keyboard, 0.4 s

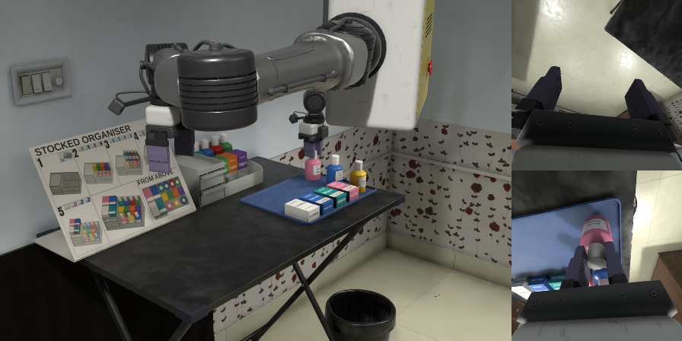R 184 620 1967, 0 100 0, 67 0 75, 25. L -157 358 1111, 0 100 0, 32 0 95, 94. Base. Camera 1467, 0 33 94, 100 1 0

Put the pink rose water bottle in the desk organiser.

R> a5 r5 s2 x6
